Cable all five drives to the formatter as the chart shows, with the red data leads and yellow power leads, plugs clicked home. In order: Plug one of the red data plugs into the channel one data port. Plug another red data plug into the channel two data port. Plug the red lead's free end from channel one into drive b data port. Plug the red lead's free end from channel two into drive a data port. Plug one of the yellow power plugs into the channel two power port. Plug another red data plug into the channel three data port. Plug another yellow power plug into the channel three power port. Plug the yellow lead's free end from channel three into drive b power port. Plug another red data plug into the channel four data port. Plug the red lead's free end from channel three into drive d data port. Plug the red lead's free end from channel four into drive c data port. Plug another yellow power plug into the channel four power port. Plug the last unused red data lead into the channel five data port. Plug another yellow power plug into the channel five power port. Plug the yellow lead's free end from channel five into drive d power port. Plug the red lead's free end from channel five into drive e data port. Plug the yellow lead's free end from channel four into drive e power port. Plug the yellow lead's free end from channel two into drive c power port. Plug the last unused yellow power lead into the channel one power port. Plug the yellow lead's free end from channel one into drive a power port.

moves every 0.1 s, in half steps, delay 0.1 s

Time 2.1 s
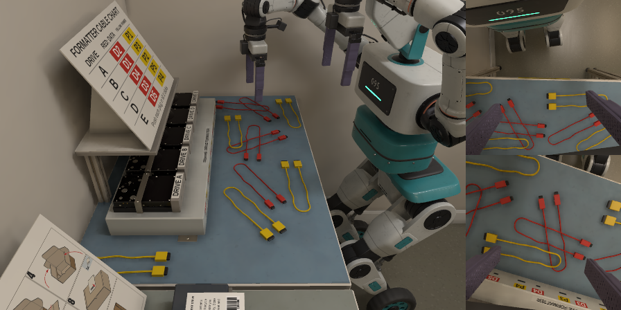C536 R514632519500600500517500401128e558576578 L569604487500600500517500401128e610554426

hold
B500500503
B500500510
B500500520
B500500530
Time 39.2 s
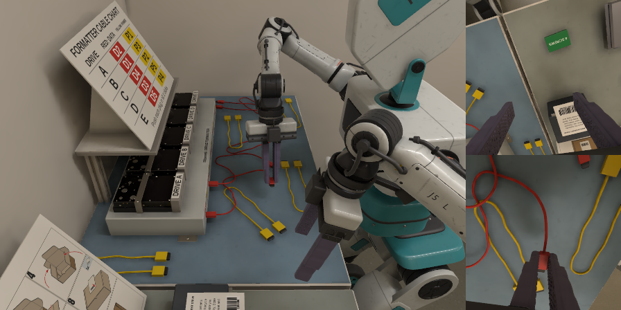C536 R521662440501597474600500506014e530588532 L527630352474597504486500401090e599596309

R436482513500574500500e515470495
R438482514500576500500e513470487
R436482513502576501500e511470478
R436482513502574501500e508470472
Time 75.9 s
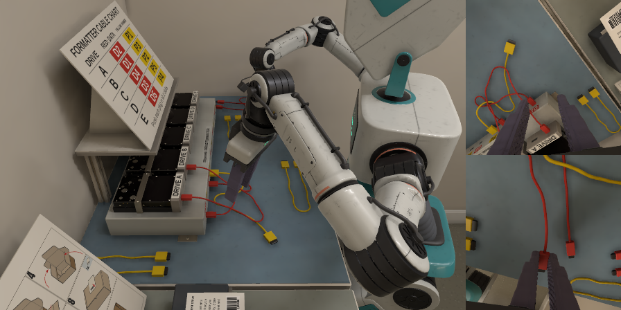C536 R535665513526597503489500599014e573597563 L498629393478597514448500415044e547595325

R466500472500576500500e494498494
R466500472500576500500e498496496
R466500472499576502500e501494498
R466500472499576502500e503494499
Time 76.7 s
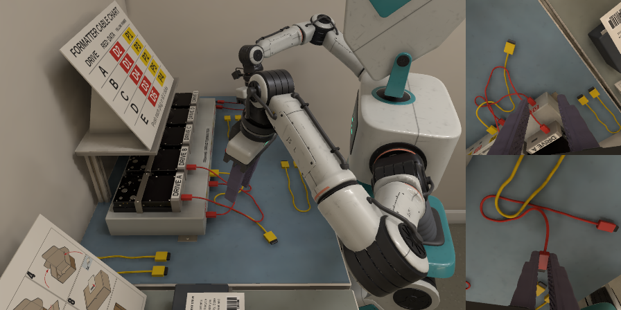C536 R520665501514596478587499550014e572595561 L498629393478597514448500415044e547596325

R466500472499578502500e504482493
R466500472500576500500e503478490
R466498472500576500500
R466500472500576500500
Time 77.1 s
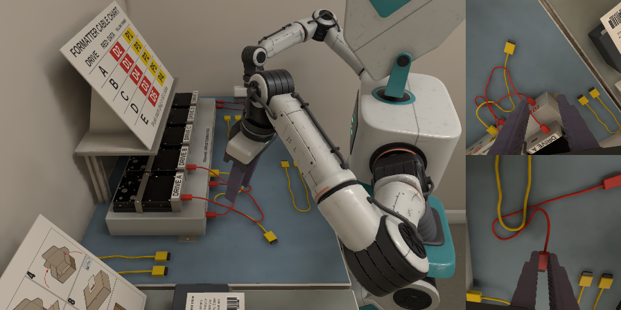C536 R512665495499597474600499494014e572591559 L498629393478597514448500415044e547596325

R466500472500576500500e495466474
R466500472500578500500e492458463
R466498472502578501500e489456453
R466498472500576500500e485456444
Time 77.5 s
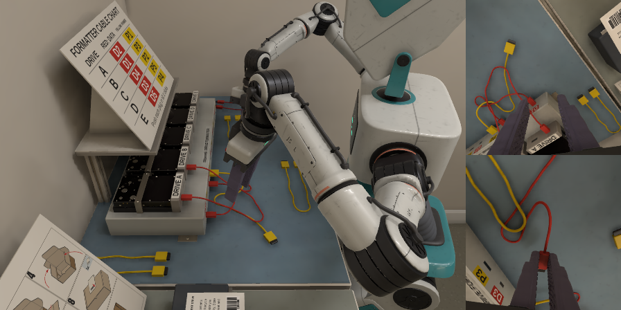C536 R505665489485597479580500440014e570583553 L498629393478597514448500415044e547596325

R467498473500576500500e484456434
R466500475499578502500e482460426
R463502473499576502500e479466419
R456514476500568500500e465492427
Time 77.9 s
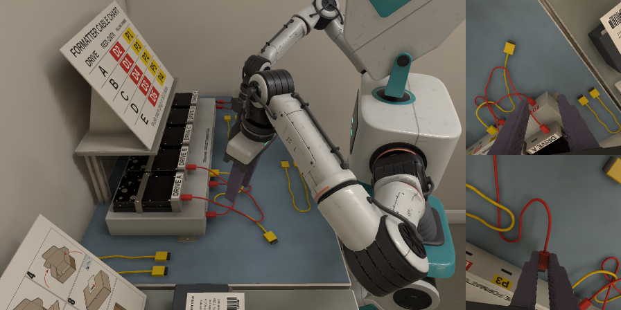C536 R497665483475597491534500406014e567574538 L498629393478597514448500415044e547596325

R451528480500556500500e456520441
R456534487499534502500e462528463
R467530496e475524480
R482518499499502502500e488514493
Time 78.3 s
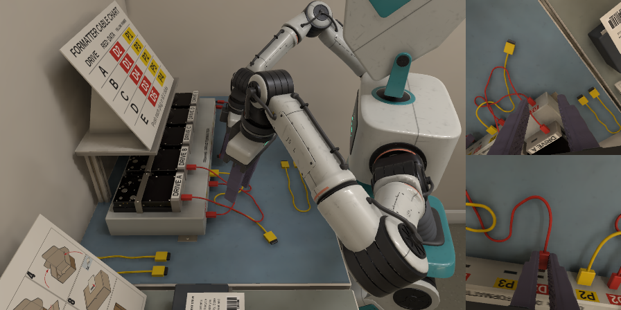C536 R488671480474597500500500400014e558576525 L498629393478597514448500415044e547596325

R496508500
hold
hold
R495498501
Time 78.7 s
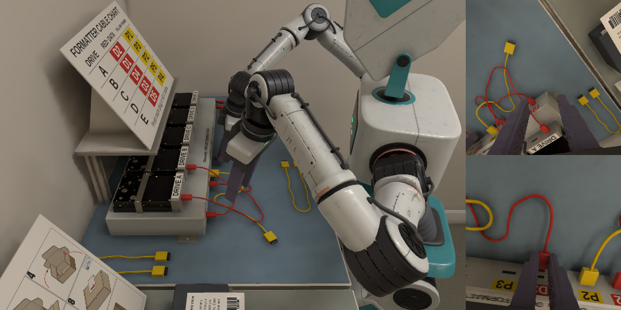C536 R486672480474596500500500400014e557578524 L498629393478597514448500415044e547596325

R487498502
R484500500
R484502500
R484500500
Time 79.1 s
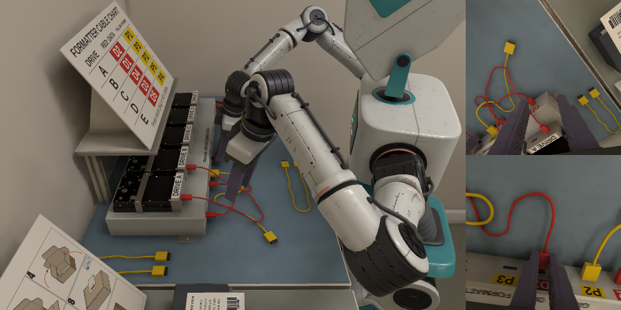C536 R484672480474597500500500400014e556579524 L498629393478597514448500415044e547596325

R481500500
R477500500
R474500501500500504500
R476502502
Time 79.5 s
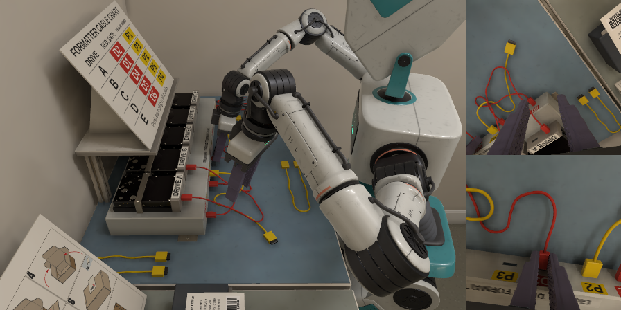C536 R482672480476597500500500400014e554581523 L499629393478597514448500415044e547596325

R483502501
R490502501
R499502502
R504500500e503500514
